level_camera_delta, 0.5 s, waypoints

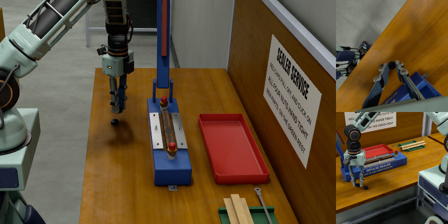R -132 755 1448, 0 100 0, 48 0 88, 24. Base. Camera 806, 2 47 88, 100 -4 0

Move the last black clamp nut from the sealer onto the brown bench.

R485519513500508500476
